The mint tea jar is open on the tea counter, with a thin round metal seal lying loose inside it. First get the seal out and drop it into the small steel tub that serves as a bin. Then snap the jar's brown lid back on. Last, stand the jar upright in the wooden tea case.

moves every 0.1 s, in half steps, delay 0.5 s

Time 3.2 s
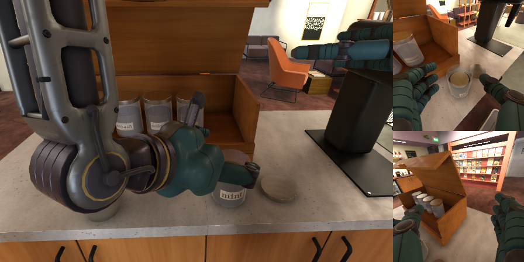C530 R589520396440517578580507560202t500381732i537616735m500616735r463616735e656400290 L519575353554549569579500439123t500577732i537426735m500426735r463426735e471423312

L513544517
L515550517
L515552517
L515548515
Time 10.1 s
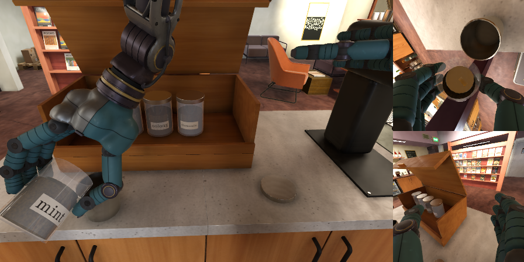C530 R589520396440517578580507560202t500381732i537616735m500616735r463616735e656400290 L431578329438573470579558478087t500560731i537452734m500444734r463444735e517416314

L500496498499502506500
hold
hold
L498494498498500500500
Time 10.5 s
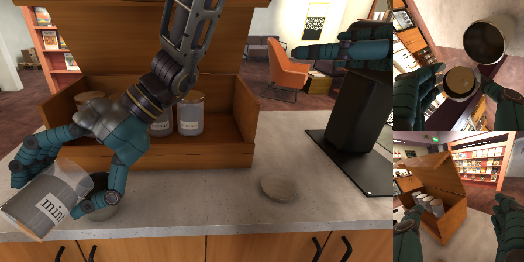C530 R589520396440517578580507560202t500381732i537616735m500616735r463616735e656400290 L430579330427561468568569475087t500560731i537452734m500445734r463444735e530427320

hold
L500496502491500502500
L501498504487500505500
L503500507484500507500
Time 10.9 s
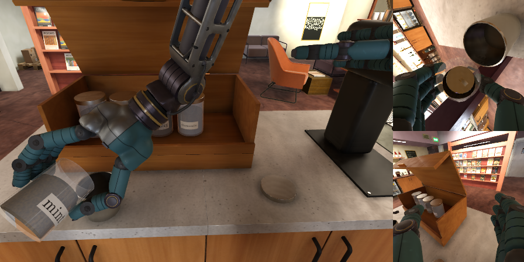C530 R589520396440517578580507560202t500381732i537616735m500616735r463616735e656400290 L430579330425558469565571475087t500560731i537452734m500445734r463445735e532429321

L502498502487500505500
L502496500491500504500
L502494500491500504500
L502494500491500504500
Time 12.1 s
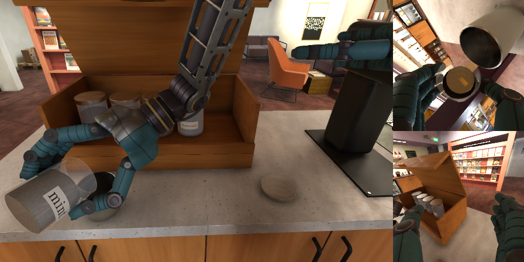C530 R589520396440517578580507560202t500381732i537616735m500616735r463616735e656400290 L431579332421546459560570463087t500560731i537452734m500445734r463445735e532440327

L500492502491500504500
hold
hold
L498494498498500502500
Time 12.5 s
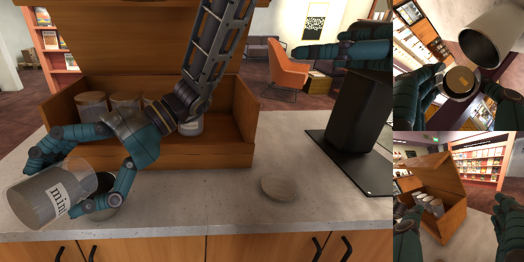C530 R589520396440517578580507560202t500381732i537616735m500616735r463616735e656400290 L432579333420541456558569457087t500560731i537452734m500445734r463445735e533444328

L500494498
hold
hold
hold
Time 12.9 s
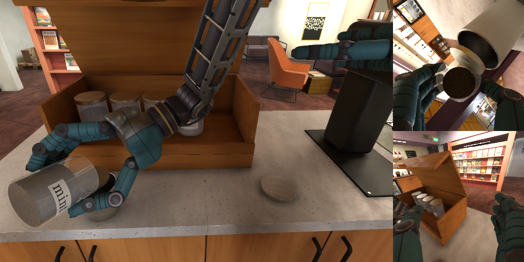C530 R589520396440517578580507560202t500381732i537616735m500616735r463616735e656400290 L432578334419537454557569455087t500560731i537452734m500445734r463445735e534447329

hold
hold
L497494495
hold
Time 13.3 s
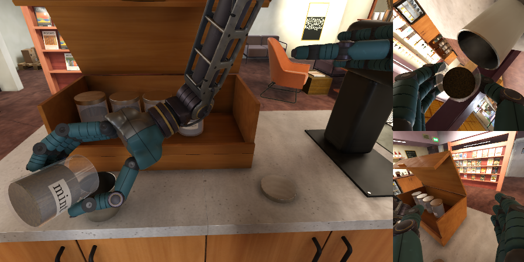C530 R589520396440517578580507560202t500381732i537616735m500616735r463616735e656400290 L432578334419537454557569454087t500560731i537452734m500445734r463445735e534447330

hold
hold
L519488506500502498500
L538480512501502496500
L561470519506506489500e519452475
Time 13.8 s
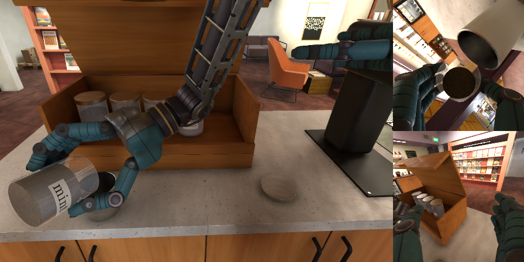C530 R589520396440517578580507560202t500381732i537616735m500616735r463616735e656400290 L432578333419537454557569454087t500560731i537452734m500445734r463445735e534447329

L573468521514508482500e517422459
L583466523522512474500e504394442
L585470522526516464500e486378428
L585472522527518461500e472376421
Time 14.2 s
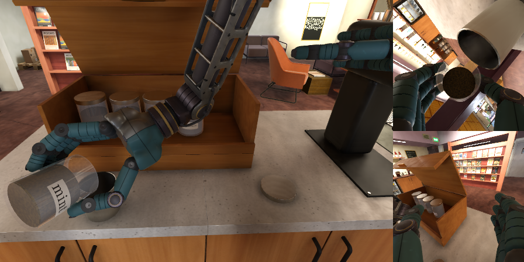C530 R589520396440517578580507560202t500381732i537616735m500616735r463616735e656400290 L434578334419538455557568455087t500560731i537452734m500445734r463445735e535444328

L585476522529516459500e458388418
L585480524529516459500
L585484524529516459500
L583488521529516461500e455434431
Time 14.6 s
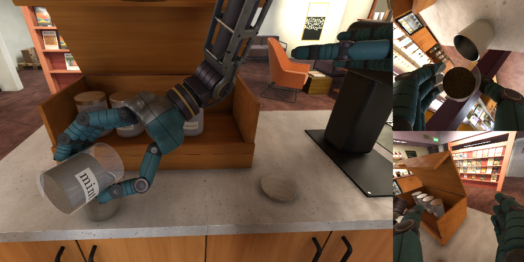C530 R589520397439517578579507560202t500381732i537616735m500616735r463616735e656400290 L450573340423556468564565458087t500560731i537452734m500445734r463445735e537422315

L581492521529516461500e467448440
L578496520529518461500
L574502519529518461500
L563508513523514466500
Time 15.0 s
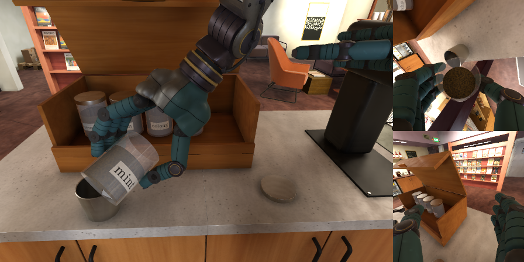C530 R589520396439517578579507560202t500381732i537616735m500616735r463616735e657401290 L470571346442581495576552461087t500560731i537452734m500445734r463444735e528399296

L555508509521512470500e587526506
L551510509520512472500e576536520
L551514511523514470500e526540540
L546518514527516467500e470540565
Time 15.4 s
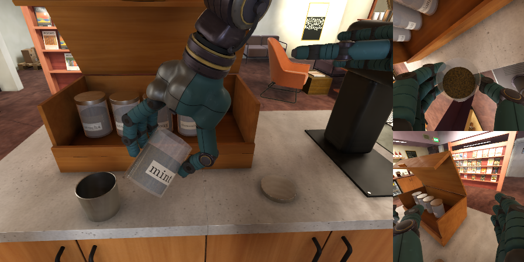C530 R589520396439517578579507560202t500381732i537616735m500616735r463616735e657401290 L488571352469593522584537461087t500560731i537452734m500445734r463444735e528389284

L540522512527516467500e443554586
L536524512527516467500e433570598
L541530510525516466500i500500501m500515497r500516496e427592607
L542538513523516466500e424614613
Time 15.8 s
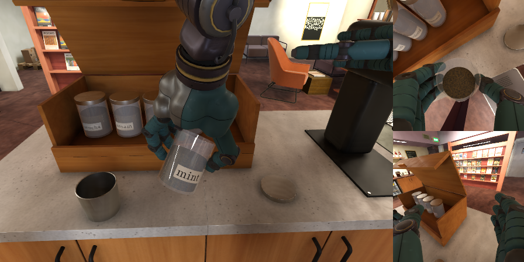C530 R589520396440517578580507560202t500381732i537616735m500616735r463616735e656400290 L502574355496592540587523457087t500560731i537452734m500444734r463444735e543396287

L539548510518514473500e425612597
L533552509510508484500e445592568
L523546507t500480497i500505498m500514498
L512534502
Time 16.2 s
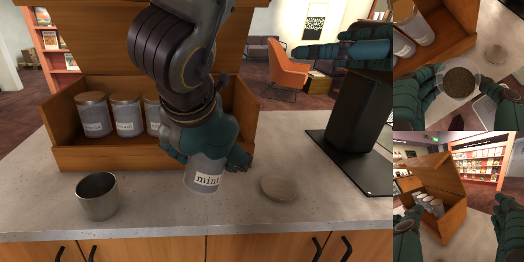C530 R589520396440517578580507560202t500381732i537616735m500616735r463616735e656400290 L513579359523578558586511450087t500560731i537452734m500444734r463444735e532410307

L503524496
L496514497
L496504499
hold
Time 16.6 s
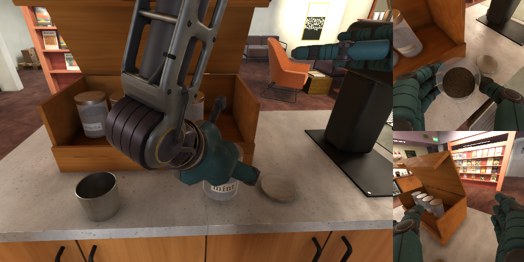C530 R589520397440517578580507560202t500381732i537616735m500616735r463616735e656400290 L523590362540566564583504444087t500560731i537452735m500444734r463444734e523429322

L496498497500500500500
hold
L498496498
L498494498
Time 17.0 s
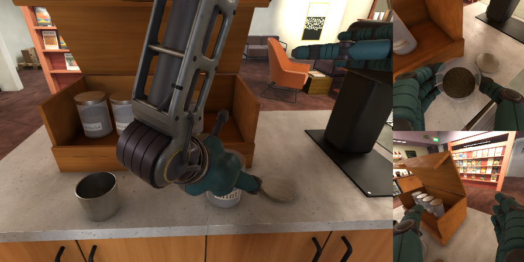C530 R589520396440517578580507560202t500381732i537616735m500616735r463616735e656400290 L524595362540566563583504444087t500560731i537453734m500444734r463444734e523433325

hold
hold
hold
R495510495t500504500i500496500m500496500r500496500 L498498498t500488499i500501500m500509499r500510499
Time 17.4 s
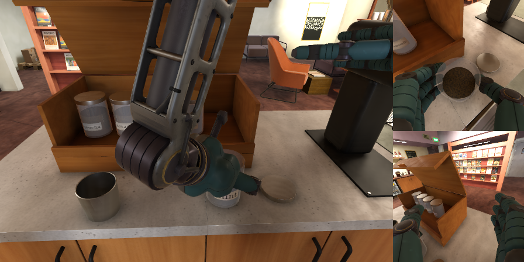C530 R589520396440517578580507560202t500381732i537616735m500616735r463616735e656400290 L524595362540566564583503444087t500560731i537453733m500444734r463444734e523433325

R489526494496500497500t500510500i500490500m500490500r500490500 Lt500498500i500501500m500502500r500502500
R485542493492498490500t500511500i500488500m500488500r500488500 Lt500501500i500499500m500499500r500499500
R482550488485498485500t500510500i500489500m500489500r500489500 Lt500502500i500498500m500499500r500499500
R481554484478498479500t500508499i500489499m500489499r500489499 Lt500502500i500498500m500498500r500498500
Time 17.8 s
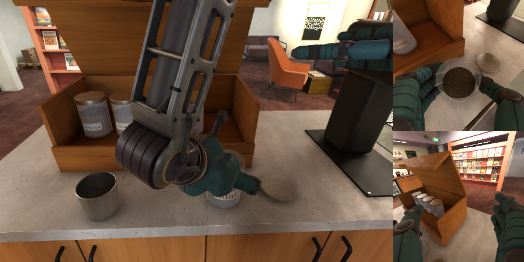C530 R589520396440517578580507560202t500381732i537616735m500616735r463616735e656400290 L524595362540566563583504444087t500560731i537453733m500444734r463444734e523433325

R480554479473496474500t500506500i500489500m500489500r500489500 Lt500502500i500497500m500498500r500498500
R480554478472496470500t500506500i500489500m500489500r500489500 Lt500507500i500489500m500493500r500493499
R479554475470496469500t500507500i500488500m500488500r500488500 Lt500512500i500480500m500486500r500486499
R477554473470496469500t500508500i500489500m500489500r500489500 Lt500517500i500477501m500483500r500483500
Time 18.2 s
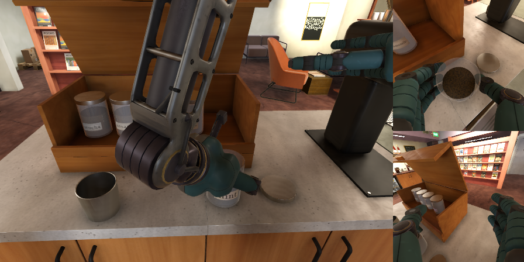C530 R586529395440525576579506561183t500392732i537604735m500604735r463604735e655402293 L524596362540566563583503444091t500562732i537452734m500442734r463442735e523433325

R475554472470496469500t500509500i500489500m500489500r500489500 Lt500513500i500482501r500488500
R475556472472496470500t500509499i500495500m500495500r500495500 Lt500507500m500494500
R475556470472496470500t500509499i500495500m500495500r500495500 L497494495
R474558468472496470500t500510499i500496500m500496500r500496500 L489484483
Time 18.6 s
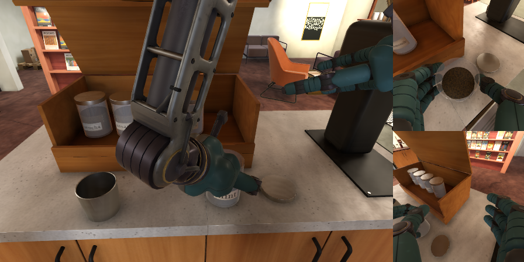C530 R582543391445550567578503563162t500400733i537590735m500590735r463590735e648397290 L524595362540566563583504444103t500567732i537442734m500436735r463436734e523433325

R474556470472496470500t500510500i500497500m500497500r500497500 L476470468502500498500
R474558470472496470500t500504501i500496500m500496500r500496500 L454454456
R475558470474496470500t500499500i500499500m500499500r500499500 L435444450
R475558472473496472500t500499500e460538557 L416436450
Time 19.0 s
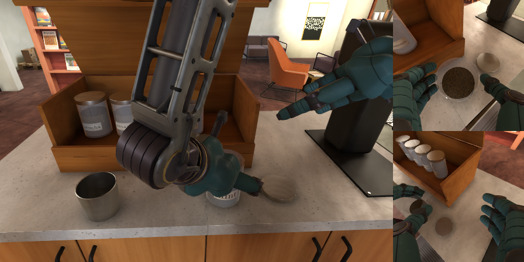C530 R577557384456573551576501565143t500410732i537581735m500581735r463581735e639394292 L523595362540566563583504444126t500578732i537425735m500424735r463424734e523433325

R475558474473496472500t500508500i500496500m500496500r500496500e458546563 L401434453
R477558475471496472500t500503500i500501500m500501500r500501500e453552568 L388436460
R479558475473496472500t500503500i500501500m500501500r500501500 L383440472
R479562473476496477500 L380444479e428464463
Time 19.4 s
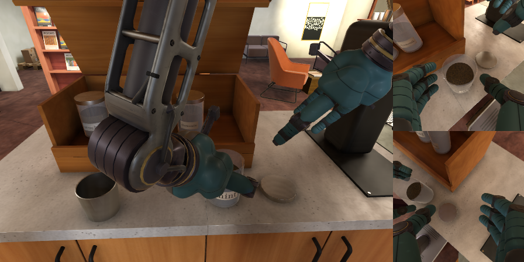C530 R572571378472590533574499567132t500417732i537577735m500577735r463577735e630397299 L515587354540566564583504444126t500578732i537424735m500424735r463424734e515426322

R481568474482496480500 L379448483e437472467
R486564477488498487500 L384452486e444480472
R490556481 L396458491500500502500e452486476
R497544487 L417466495e464494484
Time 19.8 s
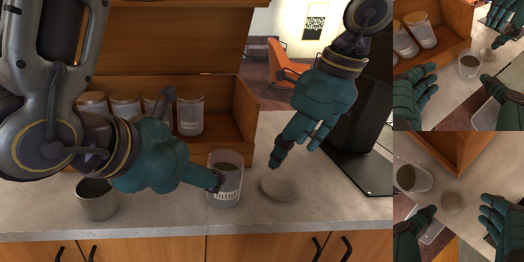C530 R568585372491599511572499570128t500420732i537576735m500576735r463576735e620407313 L493573346540565564583504444126t500579732i537424735m500424735r463424734e497415314

R502530492 L439474498e475500491
R502512498 L467484499
R502502498
hold
